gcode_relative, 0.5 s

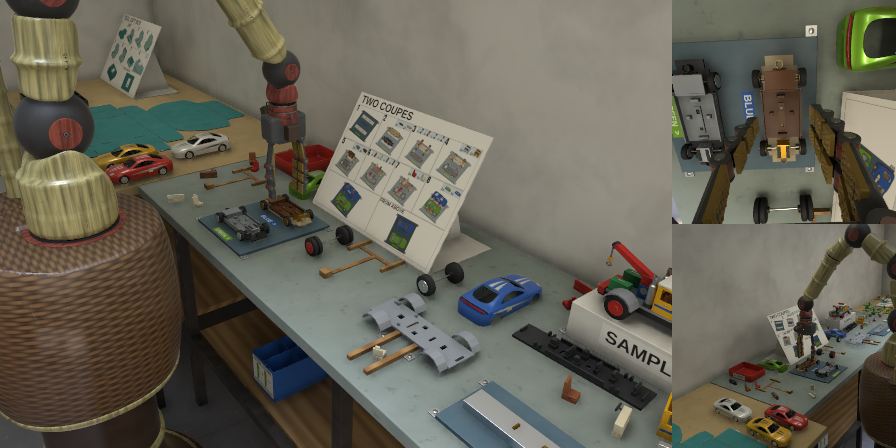R 510 28 78, 1 0 -100, 100 1 1, 61. Base. Camera -158 -1096 647, 52 72 -46, 81 -58 1

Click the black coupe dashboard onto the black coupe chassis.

G91 G1 X55.7 Y89.7 Z14.9 A-0.1 B0.4 C-1.1 S60.7
